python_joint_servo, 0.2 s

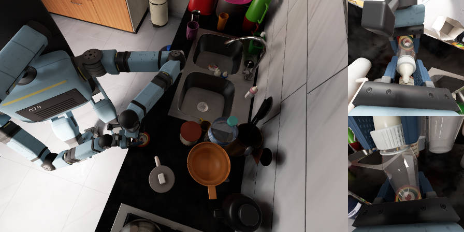R joints 39 -10 -65 93 -157 30 11, 466 323 964, 32 94 -8, 95 -32 0, 52. L joints 96 64 -82 123 -81 100 -66, 466 324 1055, 0 0 -100, -81 58 0, 39. Torso joints 221. Camera 768 356 1871, -33 19 -92, 47 88 1
right.servo_j([0.682, -0.168, -1.130, 1.620, -2.739, 0.525, 0.185])
right.gripper.move(0.052)
left.servo_j([1.675, 1.117, -1.440, 2.143, -1.412, 1.738, -1.147])
left.gripper.move(0.039)
torso.move(0.221)

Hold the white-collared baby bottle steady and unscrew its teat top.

right.servo_j([0.683, -0.170, -1.130, 1.619, -2.740, 0.529, 0.185])
right.gripper.move(0.043)
left.servo_j([1.691, 1.118, -1.455, 2.141, -1.403, 1.730, -0.680])
left.gripper.move(0.029)
torso.move(0.220)
